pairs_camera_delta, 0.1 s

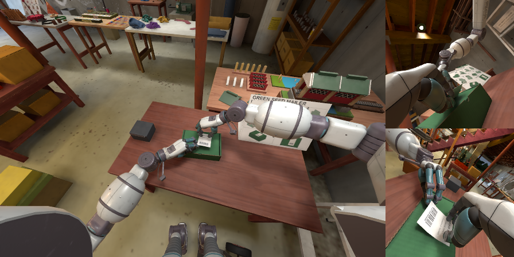R 76 36 771, -6 58 82, -96 -24 10, 28, tips 21 34 153, 30 82 154, 6 82 154. L 9 104 720, 71 2 71, -51 71 49, 4, tips 21 -46 153, 30 -70 155, 6 -71 154. Base. Head 0 54. Camera 746, 0 -59 -81

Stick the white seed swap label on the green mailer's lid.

R: position x=+0 y=+7 z=+8 rotation rx=+0.0 ry=-0.1 rz=+0.0 grip=+1 thumb thumb_x=+0 thumb_y=+1 thumb_z=+0 index index_x=+0 index_y=+0 index_z=+0 middle middle_x=+0 middle_y=+0 middle_z=+1 | L: position x=+0 y=+0 z=+0 grip=+1 thumb thumb_x=+0 thumb_y=+0 thumb_z=+0 index index_x=+0 index_y=+0 index_z=+0 middle middle_x=+0 middle_y=+0 middle_z=+0
